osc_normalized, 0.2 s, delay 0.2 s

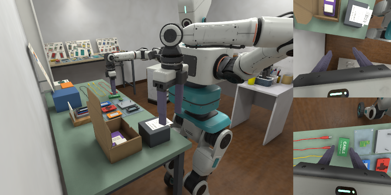R 312 -534 46, 0 1 -100, 24 97 1, 60. L 407 235 226, 0 0 -100, -96 -28 0, 84. Base. Camera 740 620 519, -48 -78 -41, -84 54 -4

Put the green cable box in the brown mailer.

[0.008, 0.013, -0.036, 0.000, 0.000, 0.007, 0.06, 0.000, 0.000, 0.000, 0.000, 0.000, 0.000, -0.31, 0.000, 0.000, 0.000]
